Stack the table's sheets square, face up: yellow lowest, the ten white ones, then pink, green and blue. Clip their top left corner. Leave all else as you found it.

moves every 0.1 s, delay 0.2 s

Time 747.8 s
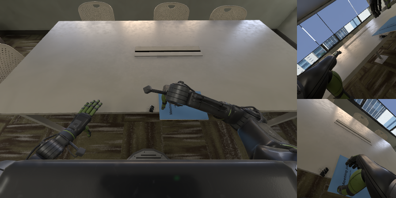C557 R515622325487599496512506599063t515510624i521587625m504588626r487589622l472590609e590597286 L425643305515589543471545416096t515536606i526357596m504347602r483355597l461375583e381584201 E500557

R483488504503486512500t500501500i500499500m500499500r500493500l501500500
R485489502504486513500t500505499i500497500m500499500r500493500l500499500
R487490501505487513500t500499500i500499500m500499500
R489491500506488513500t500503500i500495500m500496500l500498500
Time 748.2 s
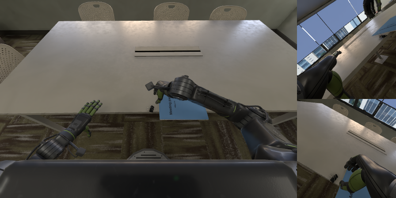C557 R506617327471596494489503599043t515519624i521577625m504578625r487576622l473577609e594596285 L425644305515589543471545416096t515536606i526357596m504347602r483355597l461375583e381585201 E500557

R492492500507489513500t500499500i500499500m500499500
R495494499509490513500t500505500i500497500m500499500
R498496498511492513500t499500500i500499500m500497500
R501499496512493513500t500502500i500498500m500498500
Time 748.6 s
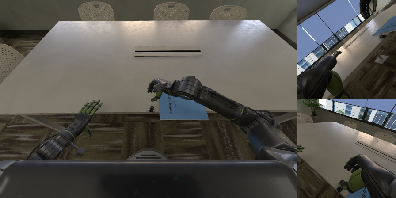C557 R501613327454589497472489595038t515521624i521574625m504575625r487573622l473575609e600597278 L425644305515589543471545416096t515536606i526357596m504347602r483355597l461375583e381585201 E500557

R505502495512494512500t500498500i500499500m500498500
R508505495513495512500i499500500
R511508495514496512500i500501500
R514511493515497511500
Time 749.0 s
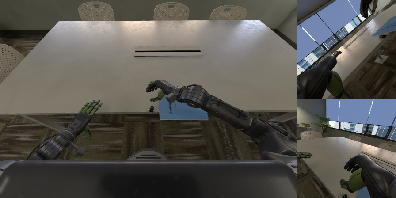C557 R501613326439579507466466588035t515522624i521572625m504573625r487573622l473575609e607598266 L425643306515589543471545416096t515536606i526357596m504347602r483355597l461375583e381585201 E500557

R518513491516499510500
R520516489516500510500
R522519487516501509500
R524520486517502508500 L509500503
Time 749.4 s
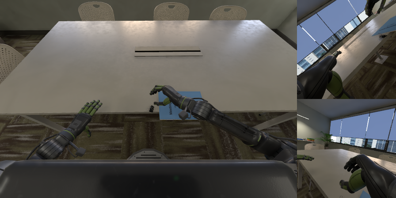C557 R507617323427565522471442576036t515522624i521573625m504572625r487573622l473575609e611601248 L425643306515589543471545416096t515536606i526357596m504347602r483355597l461375583e381585201 E500557

R526522485517502508500 L528503509500499500500
R529524483517503507500 L542506513500498500500
R531525482517505506500 L546505515500498500500
R532525480516505506500 L547505514
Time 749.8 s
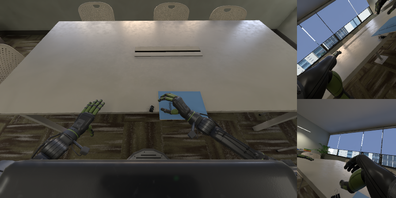C557 R519626318421548539481421559036t515521624i521573625m504572625r487573622l473575609e608606229 L433645308514589543472545415096t515536606i526357596m504347602r483355597l461375583e387595204 E500557

R532525478516505505500 L546506514500499500500e534538515
R533526477517506505500 L546506515500498500500e538536516
R533525476517507505500 L545505515e542532515
R534525474517507504500 L545505514500499500500e546528513
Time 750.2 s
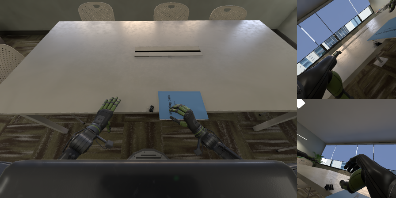C557 R533637309423530556491408538036t515521624i521573625m504572625r487573622l473575609e602609218 L454647314513589543474545415096t515536606i526357596m504347602r483355597l461375583e403612210 E500557

R534524473516507503500 L545506514500498500500e548524513
R524522482513506503500 L546506514
R502520502507503502500 L546506515500499499500e539515519
R484518518 L545506515500498499500e529512526
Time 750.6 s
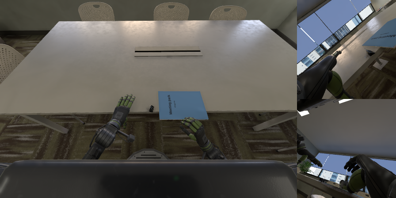C557 R548648297429511569499401514036t515521624i521573625m504572625r487573622l473575609e594614216 L474650320511589544476545414096t515536606i526357596m504347602r483355597l461375583e423624216 E500557

R478517524 L544506515e522509531
R482514519 L535505512500499500500e516506527
R490506509 L517502506e507503514
hold
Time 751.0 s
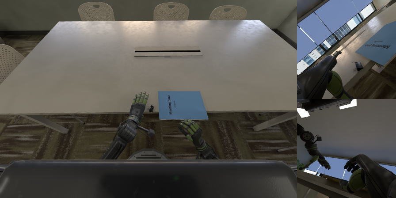C557 R543656303430507571501401510036t515521624i521573625m504572625r487573622l473575609e585621226 L494653326511589544478545414096t515536606i526357596m504347602r483355597l461375583e434628228 E500557

R499499500
L499499499
hold
hold
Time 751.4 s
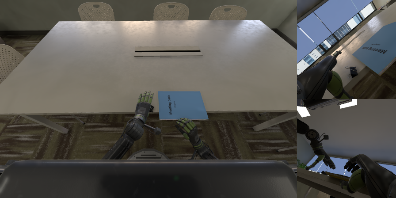C557 R542657304430507571501401510036t515521624i521573625m504572625r487573622l473575609e585621226 L497653327510589544478545414096t515536606i526357596m504347602r483355597l461375583e435628229 E500557

hold
R499500501 L498500501
hold
hold
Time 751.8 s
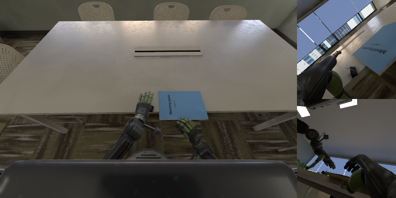C557 R542657304430507571500401511036t515521624i521573625m504572625r487573622l473575609e585621226 L497653327511589544478545414096t515536606i526357596m504347602r483355597l461375583e434628229 E500557

hold
L505503508e500501512
L511507515e501501523
L512511516e501501525
L510514514e501500522
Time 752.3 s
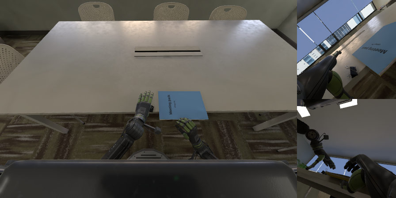C557 R542657305430507571500401510036t515521624i521573625m504572625r487573622l473575609e585621227 L498654330511589544478545414096t515536606i526357596m504347602r483355597l461375583e435628234 E500557

L506515510e503500513
R499499500 L503514505e504500504
L501512502
L500509500
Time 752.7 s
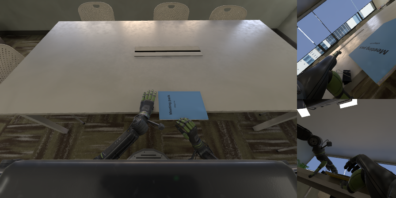C557 R541657304430507571501401511036t515521624i521573625m504572625r487573622l473575609e584621226 L502661334510589544478545413096t515536606i526357596m504347602r483355597l461375583e436628240 E500557

hold
L499501500
hold
hold
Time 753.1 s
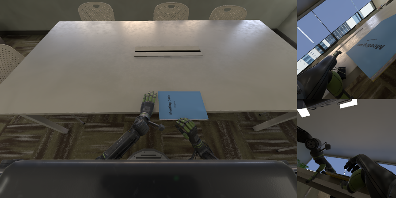C557 R541657304430507571501401511036t515521624i521573625m504572625r487573622l473575609e584621227 L502664335511589544478545414096t515536606i526357596m504347602r483355597l461375583e437628239 E500557

hold
L499499500
L499498500
hold
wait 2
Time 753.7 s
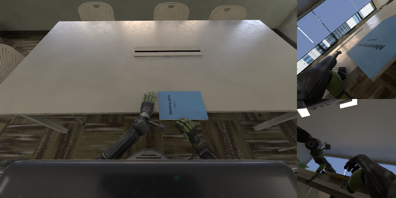C557 R541657304430507571501401511036t515521624i521573625m504572625r487573622l473575609e584621226 L502664335511589544478545414096t515536606i526357596m504347602r483355597l461375583e437628239 E500557

L499500502
L500501503
L500502502
L499503500
L499503500
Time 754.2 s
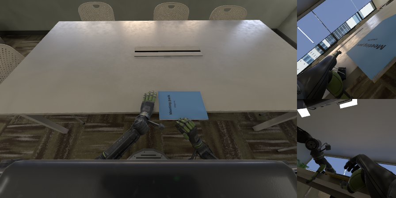C557 R541657304430507571501401511036t515521624i521573625m504572625r487573622l473575609e584621226 L503665336511589544478545414096t515536606i526357596m504347602r483355597l461375583e437628240 E500557

L499503500
hold
L499502499
hold
hold
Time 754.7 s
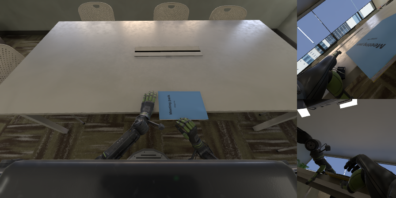C557 R541657304430507571501401511036t515521624i521573625m504572625r487573622l473575609e584621227 L503665336511589544478545414096t515536606i526357596m504347602r483355597l461375583e437628240 E500557

L499499499
L499495499
L498495497
L498497494
L498501496
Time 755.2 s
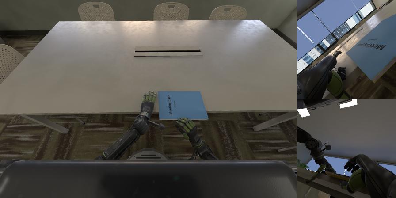C557 R541657304430507571501401511036t515521624i521573625m504572625r487573622l473575609e584621226 L502664335511589544478545413096t515536606i526357596m504347602r483355597l461375583e437628240 E500557

L499504499
L499504500
L500503500
hold
